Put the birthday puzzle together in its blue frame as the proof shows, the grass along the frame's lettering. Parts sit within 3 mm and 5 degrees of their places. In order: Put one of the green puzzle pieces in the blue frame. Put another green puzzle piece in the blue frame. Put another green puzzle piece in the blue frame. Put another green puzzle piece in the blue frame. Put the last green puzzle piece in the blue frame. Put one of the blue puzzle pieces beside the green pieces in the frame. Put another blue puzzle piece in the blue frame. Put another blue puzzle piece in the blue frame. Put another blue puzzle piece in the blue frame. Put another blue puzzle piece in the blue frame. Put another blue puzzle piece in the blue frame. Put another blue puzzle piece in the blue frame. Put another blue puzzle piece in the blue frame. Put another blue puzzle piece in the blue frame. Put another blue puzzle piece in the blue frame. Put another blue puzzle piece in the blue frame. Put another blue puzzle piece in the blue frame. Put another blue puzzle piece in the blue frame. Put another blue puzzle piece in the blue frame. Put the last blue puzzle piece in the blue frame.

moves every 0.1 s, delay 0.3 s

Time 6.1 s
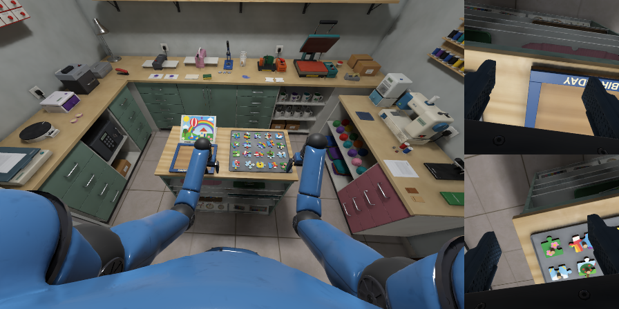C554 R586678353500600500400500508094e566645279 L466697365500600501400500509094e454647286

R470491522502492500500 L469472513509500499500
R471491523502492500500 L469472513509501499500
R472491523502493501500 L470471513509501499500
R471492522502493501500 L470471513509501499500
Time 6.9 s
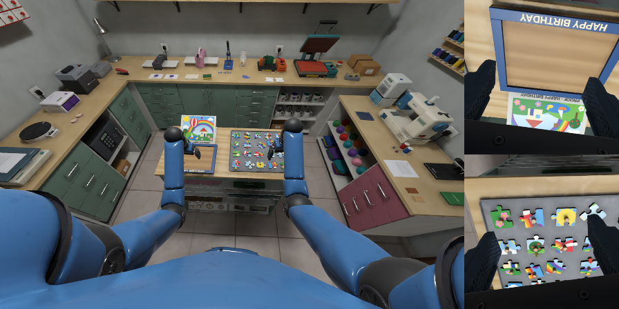C554 R562671372499600505401500487094e559638292 L441674376504596527401501512094e446647286

R495498504501499500500 L495495502
hold
hold
hold
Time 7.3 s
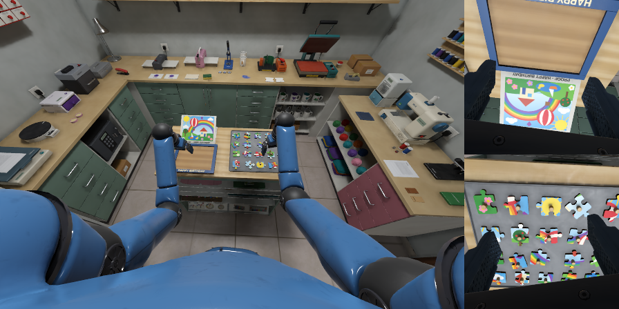C554 R555669377499600506402500481094e556634297 L434667379504594534401500512094e443646288

R500499500
R498498502500499500500 L500500500
R496496506499496500500
R490490514498492500500
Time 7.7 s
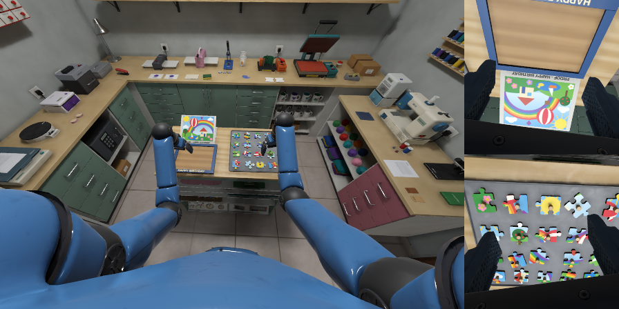C554 R554669377499600507402500481094e555634297 L433667379504594534401500512094e442646288

R485485522498489499500
R481482527498486499500
R479481529497485499500
R480481527497485499500
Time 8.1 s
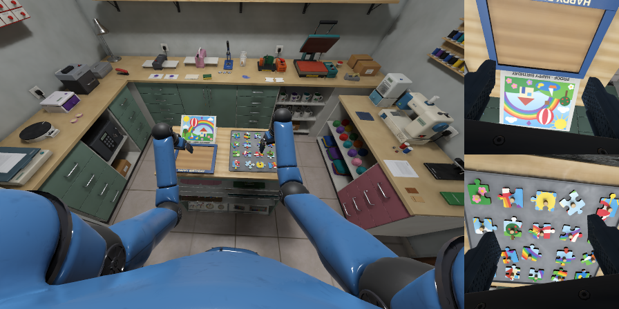C554 R551666382499600505404500472094e554630301 L433667379504594534401500512094e442646288

R483483523498487499500
R489488515499492499500
R494493508500495500500
R498497503
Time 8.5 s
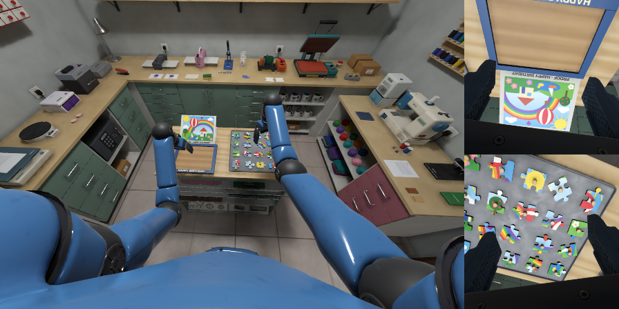C554 R543658394500600500413500451094e550615314 L434667379504594534401500512094e442646288

hold
hold
hold
hold
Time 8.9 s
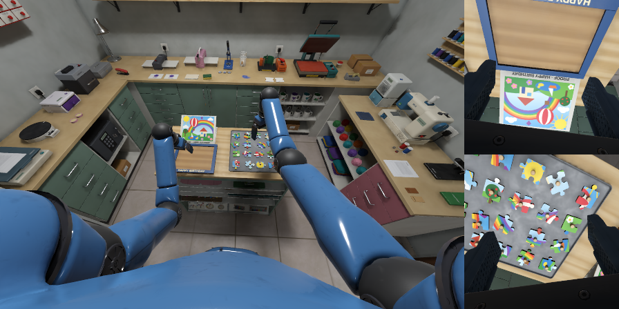C554 R540656397500600499416500446094e548606319 L433667379504594534401500512094e442646288

B502500502
B505501505
B508502508
B511502511
B514502514
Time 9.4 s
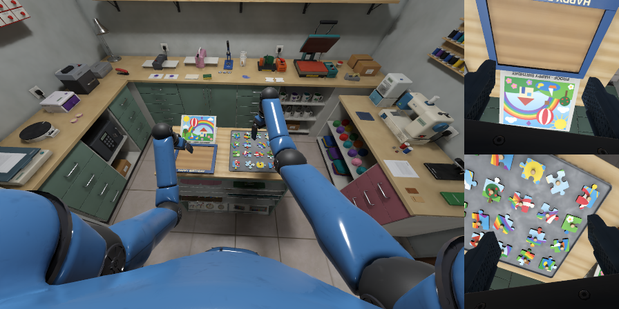C554 R541656397500600499416500446094e548607319 L433667379504594534401500512094e442646288

B517503517
B519504520
B522505523
B524505525
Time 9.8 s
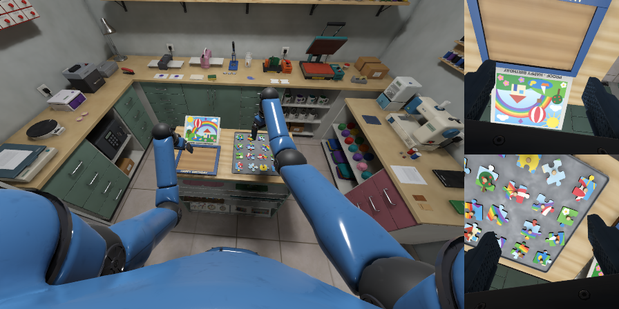C554 R540655397500600500416500446094e548607319 L433667379504594534401500512094e442646288

B526506527
B527506528
B529506530
B530506531
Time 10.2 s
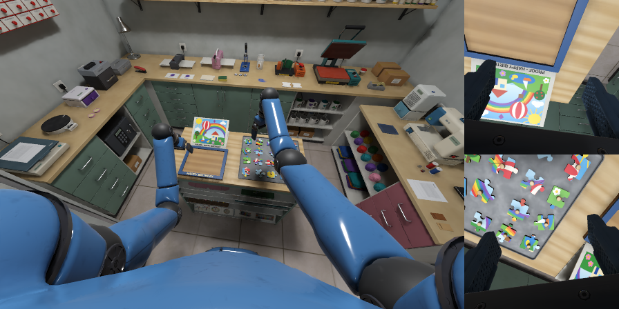C554 R540655397500600500416500446094e548607319 L433667379504594534401500512094e442646288

B531507532
B532507532
B532507533
B531506532
